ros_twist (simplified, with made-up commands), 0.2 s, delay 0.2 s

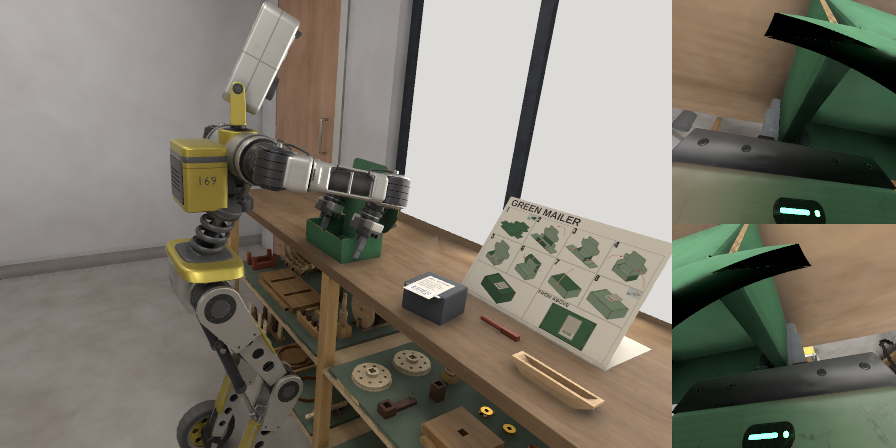R 396 -77 828, -39 0 -92, -1 -100 0, 9. L 398 158 827, -38 0 -92, -1 -100 0, 13. Base. Camera -354 -1137 1330, 51 81 -30, 85 -52 6

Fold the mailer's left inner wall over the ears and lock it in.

right_twist: {linear: {x: 0.002, y: 0.003, z: 0.002}, angular: {x: 0.00, y: 0.00, z: 0.00}}
right_gripper: {position: 0.007}
left_twist: {linear: {x: 0.003, y: 0.002, z: -0.001}, angular: {x: 0.00, y: 0.00, z: 0.00}}
left_gripper: {position: 0.008}
cmd_vel: {linear: {x: 0.000, y: 0.000}, angular: {z: 0.00}}
